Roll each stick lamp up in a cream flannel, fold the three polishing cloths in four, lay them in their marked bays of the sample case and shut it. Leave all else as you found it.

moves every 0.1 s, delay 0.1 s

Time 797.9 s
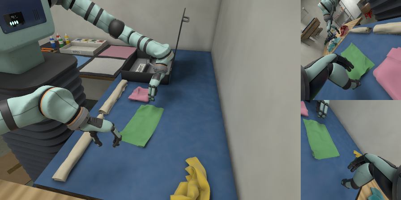C535 R467607345504600501599496510032t512517604i518562605m503562605e381556301 L503618425498600496533504594036t513485605i518437606m504437606e456557486

L498509494t500501500m500499500
L498510493500501500500
L498511493500501500500
L498511493500501499500
L498510493500501499500
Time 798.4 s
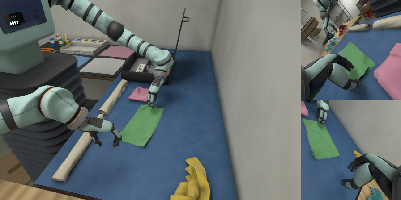C535 R467607345504600501599496510032t512517604i518562605m503562605e381556301 L503624421498600496534504594037t513485605i518436606m504436606e456558479

L498508495500501500500
L498505496500501500500
L498502498
hold
hold
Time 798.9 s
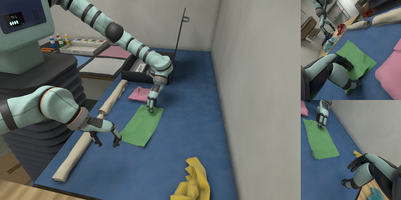C535 R467607345504600501599496510032t512517604i518562605m503562605e381556301 L502629418499600496536504593037t513486605i518436606m504436606e456558473

hold
hold
hold
L500498501
hold
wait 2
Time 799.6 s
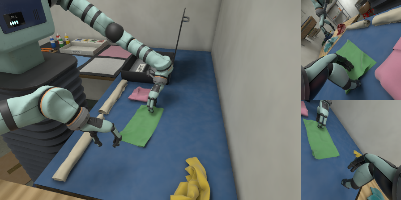C535 R467607345504600501599496510032t512517604i518562605m503562605e381556301 L502629418499600496536504593037t513486605i518436606m504436606e456558472

L498499501
hold
L499500501
hold
hold
L499500501
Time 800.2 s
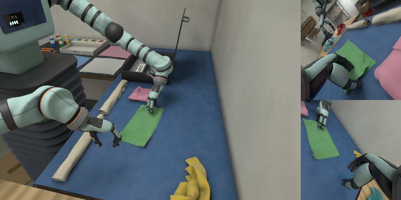C535 R467607345504600501599496510032t512517604i518562605m503562605e381556301 L502629418499600496536504593037t513486605i518436606m504436606e456558472

hold
Lt500501500
Lt500499500i500501500m500501500
L498500500
Lt500498500i500502500m500502500
L498500500t500492499i500505499m500503499
L498500499499500500500t501487498i500508499m500505499
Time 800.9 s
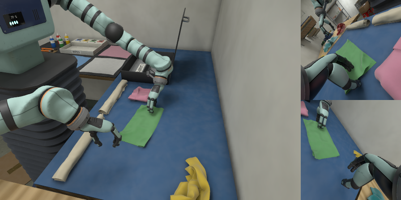C535 R467607345504600501599496510032t512517604i518562605m503562605e381556301 L502629418499600497536504593037t513486605i518437606m504437606e456558472

Lt501484497i500509498m500505498
L498500499i500507499m500504499
L498499499t500490498i500505499m500504499
L498499499i500504499m500504500
Lt500498500i500502500
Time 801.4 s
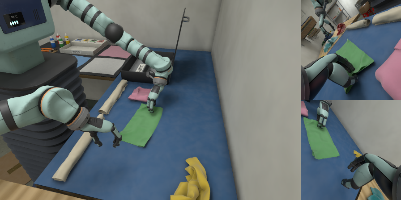C535 R467607345504600501599496510032t512517604i518562605m503562605e381556301 L502630417499600496536504593013t514471602i518447604m504443604e456558471

L498499501
L499500501t500501501m500502500
L499500500
Lt500502501
Lt500503501i500499501m500501501
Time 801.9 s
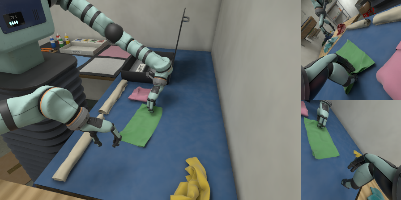C535 R467607345504600501599496510032t512517604i518562605m503562605e381556301 L502630416499600496536505593010t514470602i518450604m504446604e455558471

Li500498501
Lt499504501
hold
L499501501i500498501
Lt499504502
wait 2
L499500501t499504501i500498501m499499501
L498500500t499504501m499500501
L498500500t499503501
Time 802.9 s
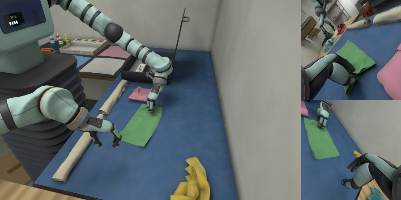C535 R467607345504600501599496510032t512517604i518562605m503562605e381556301 L502629416499600496536504593011t513471604i518448605m504447605e456558471

L498500500t499501500i501500500
L498499500t500496499i500503499m500501499
L498499499t500492498i500506498m500503499
Lt501487496i499508497m500504498
L498499499
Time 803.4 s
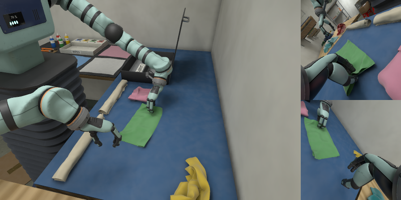C535 R467607345504600501599496510032t512517604i518562605m503562605e381556301 L501629415499600496536504593009t513471604i518451604m503449605e455558471

L498499499i500504499
hold
Li500504499
L499499500m501502500
L499500500t501493498
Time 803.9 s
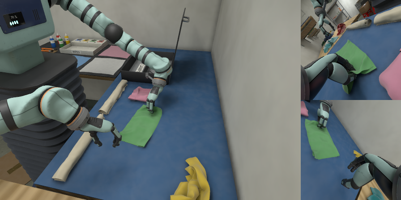C535 R467607345504600501599496510032t512517604i518562605m503562605e381556301 L501630415499600496536504593001t513466602i518454604m503451604e455558471

hold
Li500504499
Lm500503499
L498499501i500505498
Lt500492497
hold
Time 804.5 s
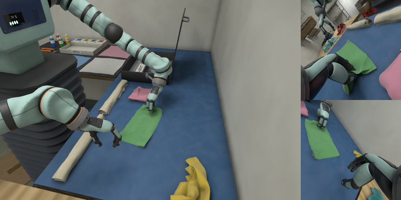C535 R467607345504600501599496510032t512517604i518562605m503562605e381556301 L501630415499600496536504593000t514466603i518454604m504452604e455558470

hold
L498493501
L498487501
L498482501
L497479501
L497477501500499500500
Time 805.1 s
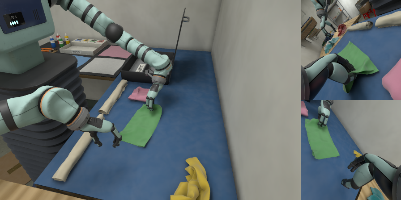C535 R467607345504600501599496510032t512517604i518562605m503562605e381556301 L501625415499600496536504593000t514465603i518454604m504452604e455558475

L497476502
L497477502
L496477502501500500500
L495476502501499500500
L495475502
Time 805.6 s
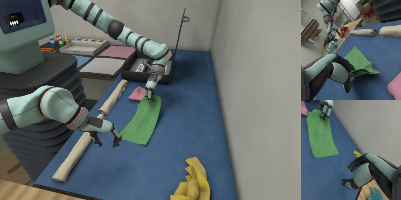C535 R467607345504600501599496510032t512517604i518562605m503562605e381556301 L499613415500600497535503594000t514465603i518454604m504452604e456556484

L494474504500499501500
L493474505500499501500
L491473506500499500500
L490471506500498500500
L490471507
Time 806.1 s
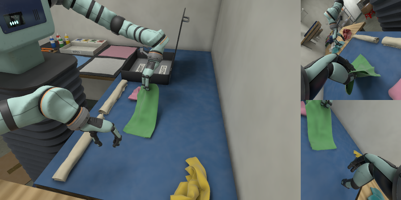C535 R467607345504600501599496510032t512517604i518562605m503562605e381556301 L496599417500600498533502595000t514465603i518454604m504452604e457553493

L490471508501498500500
L489471508
L489472508500499501500
L489472508500498501500
L489473508
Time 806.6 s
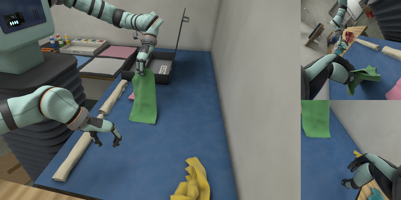C535 R467607345504600501599496510032t512517604i518562605m503562605e381556301 L491584421500600499529501596000t514465603i518454604m504452604e458546502

L490475508501499500500
L491476507501498500500
L491478506
L492480506500499501500
L493483505500499500500
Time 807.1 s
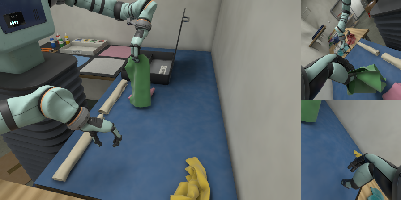C535 R467607345504600501599496510032t512517604i518562605m503562605e381556301 L486570425501600500526500597000t514465603i518454604m504452604e459539509

L494487504500499500500
L496492502
hold
hold
hold
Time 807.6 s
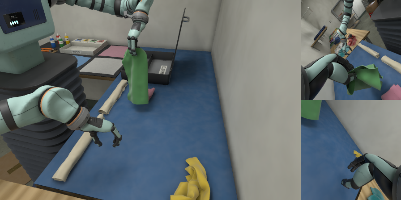C535 R467607345504600501599496510032t512517604i518562605m503562605e381556301 L483565426500600500524500597000t514465603i518454604m504452604e459535511

hold
hold
L499498501
hold
hold
